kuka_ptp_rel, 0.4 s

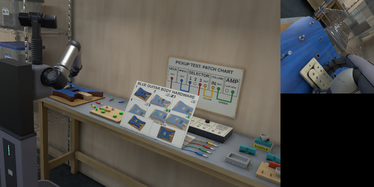R joints 136 -14 31 89 38 -32 -89, 443 173 69, 0 0 -100, 2 100 0, 40, tips 12 12 105, 20 65 105, 5 65 105, -8 37 47. Torso joints 774. Base. Camera -936 -1417 655, 80 52 -28, 56 -82 8

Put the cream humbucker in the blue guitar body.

PTP_REL {A1 -0.22, A2 0.39, A3 0.29, A4 0.27, A5 -0.04, A6 0.61, A7 -0.46}
GRIP(24.7)
